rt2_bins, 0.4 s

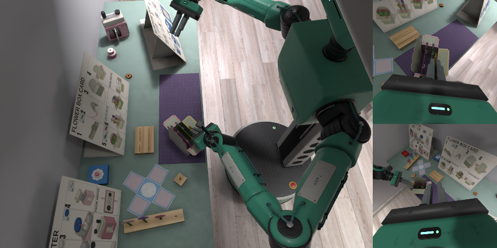R 565 -230 1250, 55 56 -62, 72 -70 0, 13. L 534 61 971, 40 -63 -66, -83 -56 2, 3. Base. Camera 612 540 1989, -4 -45 -89, -99 14 -2

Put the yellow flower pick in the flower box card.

0 128 128 128 128 128 128 224 130 129 122 128 128 128 255 128 128 128
